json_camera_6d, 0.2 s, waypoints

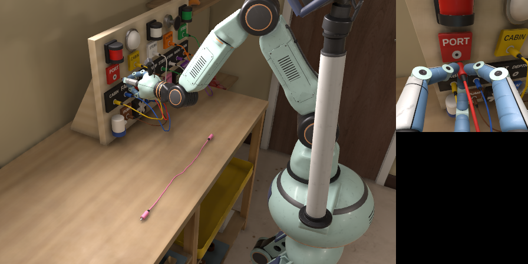R -244 -180 1347, -78 -27 56, 56 7 82, 8, tips 0 -13 144, 10 6 143, -9 6 144. Base. Camera 877, 4 -83 -56
{"arm": {"position": [-0.244, -0.180, 1.347], "rotation": [0.258, -0.961, -0.100, 0.564, 0.065, 0.823], "gripper": 0.008, "thumb": [0.000, -0.013, 0.144], "index": [0.010, 0.006, 0.143], "middle": [-0.009, 0.006, 0.144]}, "base": [0.000, 0.000, 0.000]}

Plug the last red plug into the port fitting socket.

{"arm": {"position": [-0.247, -0.181, 1.350], "rotation": [0.256, -0.962, -0.098, 0.563, 0.066, 0.823], "gripper": 0.025, "thumb": [0.000, 0.012, 0.127], "index": [-0.022, -0.011, 0.114], "middle": [0.023, -0.011, 0.116]}, "base": [0.000, 0.000, 0.000]}
